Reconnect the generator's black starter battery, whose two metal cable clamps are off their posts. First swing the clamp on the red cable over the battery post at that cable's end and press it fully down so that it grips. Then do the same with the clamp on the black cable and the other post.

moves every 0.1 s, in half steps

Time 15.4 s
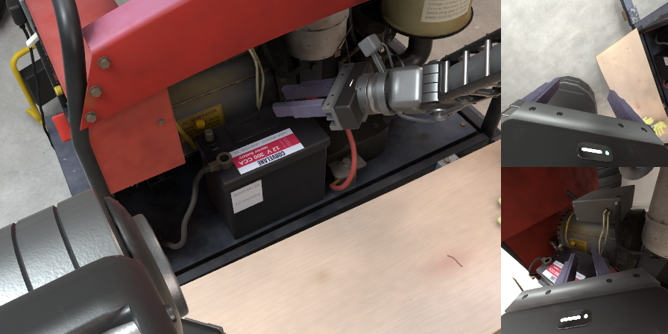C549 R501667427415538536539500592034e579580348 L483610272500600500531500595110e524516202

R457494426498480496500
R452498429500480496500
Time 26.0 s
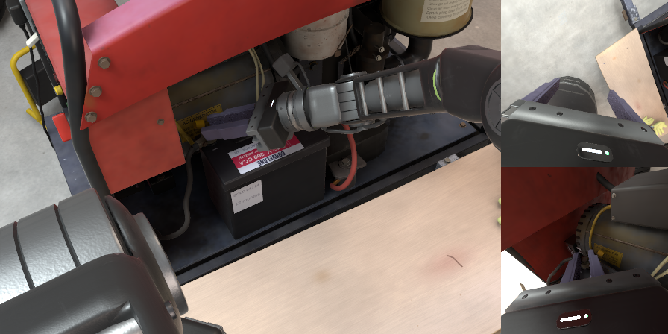C549 R469671418412541524527500596020e562592343 L483610272500600500531500595110e524517202

R537456469500512496540
R554458459499516494540e551390511
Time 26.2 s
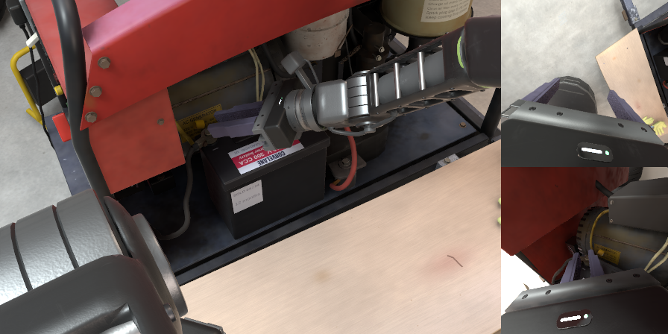C549 R473668416414542528531500595020e567581346 L483610272500600500531500595110e524516202

R566464442497520494540e556394501
R573470428496524496540e553400491
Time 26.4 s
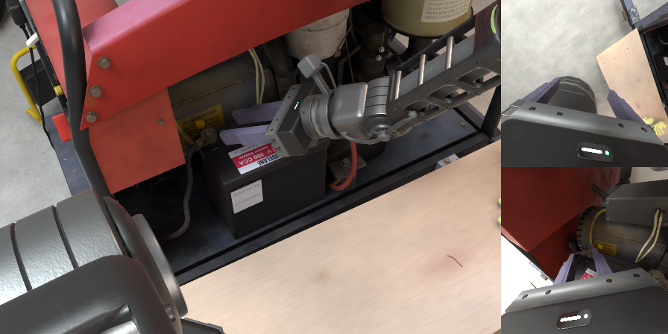C549 R482663408418545536540501591042e573569346 L483610272500600500531500595110e524516202

R577476423496524496540
R577480423497522494534
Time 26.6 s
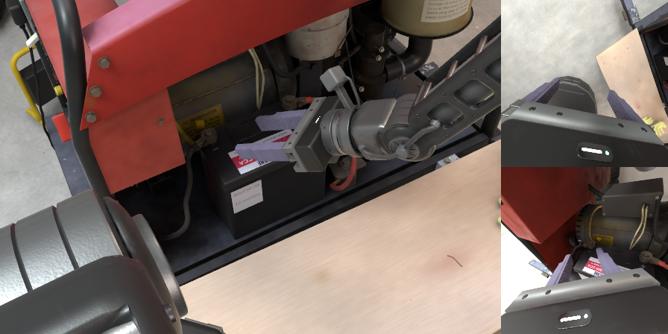C549 R491661399423547543549501587060e578559344 L483610272500600500531500595110e524516202

R575484429499522494500
R564488440498520496500
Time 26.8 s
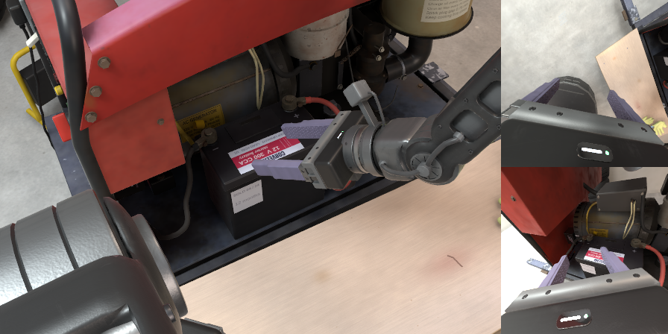C549 R499659392427549548556500583078e579551341 L483610272500600500531500595110e524516202

R546490456498516496500
R529494473498510498500
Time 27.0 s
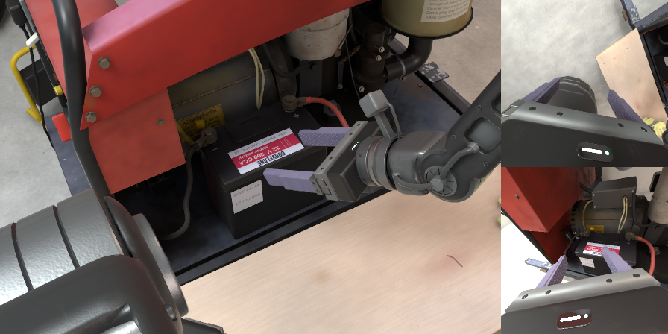C549 R502659388430550551559500581080e579546339 L483610272500600500531500595110e524516202

R513496487
hold
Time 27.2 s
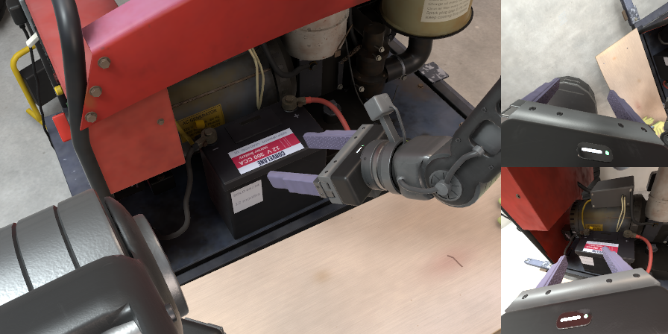C549 R504659387431550552561500580080e579545339 L483610272500600500531500595110e524516202

hold
hold
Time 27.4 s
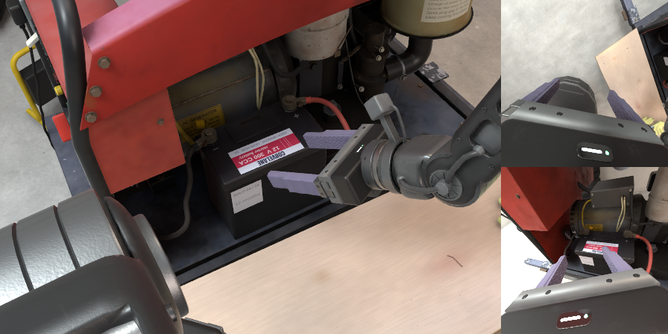C549 R504659387431550552561500580080e579545339 L483610272500600500531500595110e524516202

hold
hold
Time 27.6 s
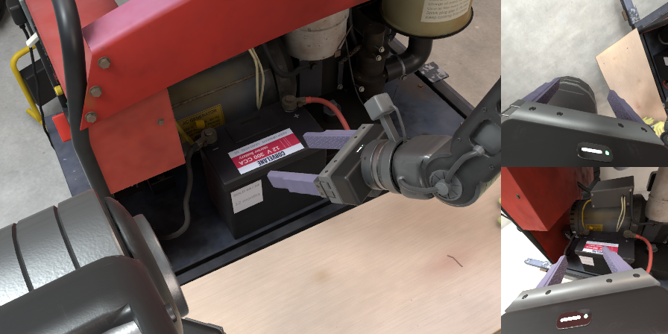C549 R504659387431550552560500580080e579545339 L483610272500600500531500595110e524516202

hold
hold
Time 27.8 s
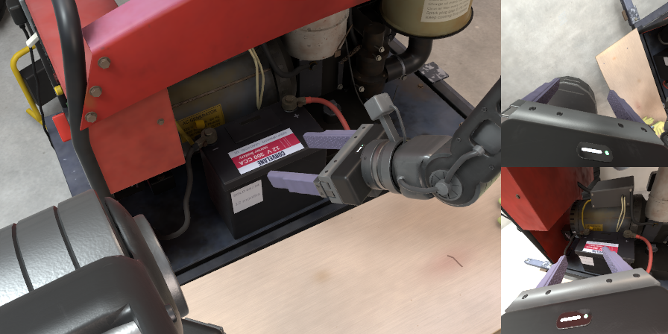C549 R504659387431550552560500580080e579545339 L483610272500600500531500595110e524516202

done
